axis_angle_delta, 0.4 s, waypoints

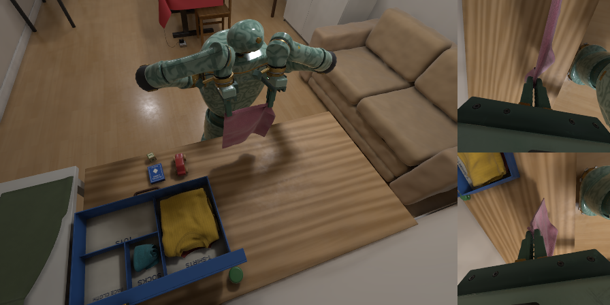R 500 -163 1091, 25 9 -97, -97 1 -25, 4. L 496 12 1089, 25 -7 -97, -97 -2 -25, 6. Base. Camera 1031 -356 1677, -51 20 -84, 31 95 4

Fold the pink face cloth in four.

right position: -0.9 0.1 -4.1; rotation: -0.93 0.01 0.38 0.4; gripper: 0.2
left position: -0.9 -0.1 -4.1; rotation: 0.93 -0.07 -0.37 0.2; gripper: 0.4
base: 0.0 0.0 0.0
